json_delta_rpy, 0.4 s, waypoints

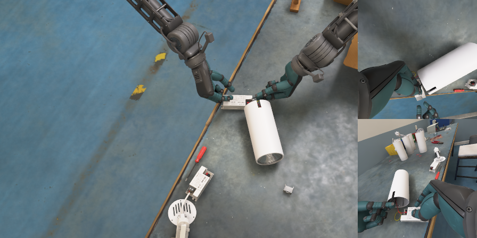R 485 208 65, -31 68 -67, 95 21 -24, 2, tips 15 34 125, 16 59 125, 7 44 74, -10 40 66. L 462 297 66, 60 -77 -22, 13 -17 98, 0, tips 15 -42 125, 16 -52 126, 7 -44 68, -10 -41 61. Base. Camera 1242 498 1352, -42 -27 -87, -42 90 -8

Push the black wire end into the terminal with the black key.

{"right": {"position": {"x": 2.6, "y": -2.0, "z": -3.1}, "rotation": {"roll": -4.8, "pitch": -13.0, "yaw": 8.6}, "thumb": {"thumb_x": 0.0, "thumb_y": 0.1, "thumb_z": 0.0}, "index": {"index_x": -0.3, "index_y": 0.6, "index_z": 0.5}, "middle": {"middle_x": 0.0, "middle_y": 0.0, "middle_z": 0.1}, "ring": {"ring_x": 0.0, "ring_y": -0.1, "ring_z": -0.6}}, "left": {"position": {"x": -0.4, "y": 0.1, "z": 0.0}, "thumb": {"thumb_x": 0.0, "thumb_y": -7.1, "thumb_z": -2.5}, "index": {"index_x": 1.1, "index_y": 8.5, "index_z": -3.0}, "middle": {"middle_x": 0.0, "middle_y": 0.0, "middle_z": -0.1}, "ring": {"ring_x": 0.0, "ring_y": 0.5, "ring_z": 0.5}}, "base": {"forward": 0.0, "left": -0.1, "turn_left": 0.0}}
